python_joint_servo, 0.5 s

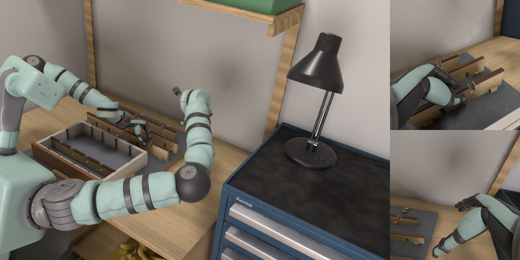R joints 111 82 -68 95 -109 68 -128, 670 -228 213, 13 53 -84, 97 -26 -2, 81, tips 13 -10 103, 18 89 104, 3 90 105. L joints 130 45 -107 98 -129 42 -73, 630 -51 62, 2 -51 -86, -100 -3 0, 6, tips 12 -28 105, 18 -46 106, 4 -47 105. Torso joints 89. Base. Camera -238 -817 839, 72 46 -52, 58 -81 8
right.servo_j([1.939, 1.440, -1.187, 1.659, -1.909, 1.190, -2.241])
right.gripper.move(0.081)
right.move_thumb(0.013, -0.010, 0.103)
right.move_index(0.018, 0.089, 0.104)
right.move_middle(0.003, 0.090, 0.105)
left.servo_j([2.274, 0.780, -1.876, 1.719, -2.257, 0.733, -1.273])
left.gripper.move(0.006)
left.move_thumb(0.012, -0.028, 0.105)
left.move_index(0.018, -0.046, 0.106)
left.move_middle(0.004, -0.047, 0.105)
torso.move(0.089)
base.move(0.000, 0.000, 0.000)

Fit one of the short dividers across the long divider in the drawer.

right.servo_j([1.939, 1.440, -1.187, 1.660, -1.909, 1.190, -2.241])
left.servo_j([2.291, 0.784, -1.873, 1.716, -2.226, 0.736, -1.297])
left.gripper.move(0.000)
left.move_thumb(0.014, -0.043, 0.100)
left.move_index(0.017, -0.039, 0.102)
left.move_middle(0.003, -0.041, 0.102)
